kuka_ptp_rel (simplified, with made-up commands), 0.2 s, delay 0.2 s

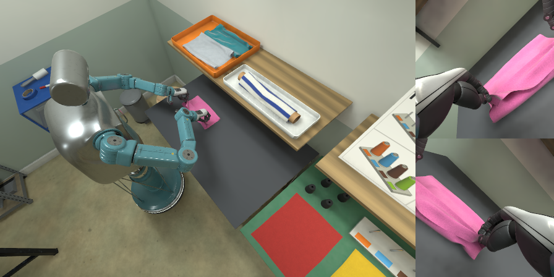R joints 61 36 -78 105 19 -72 75, 537 -137 59, 10 0 -99, 99 -1 10, 0, tips 15 45 121, 22 57 124, 4 57 123. L joints 55 26 -69 100 13 -77 68, 541 87 58, 10 0 -100, -100 1 -10, 0, tips 12 -59 116, 19 -45 121, 4 -51 124. Torso joints 302. Base. Camera 230 -808 1073, 21 47 -86, 79 -60 -13

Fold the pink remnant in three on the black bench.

R: PTP_REL {A1 -0.32, A2 -0.92, A3 -0.02, A4 -2.62, A5 -0.30, A6 1.72, A7 -0.47}
L: PTP_REL {A1 -0.08, A2 -0.88, A3 -0.04, A4 -3.03, A5 -0.24, A6 2.18, A7 -0.49}
L: GRIP(0.3)
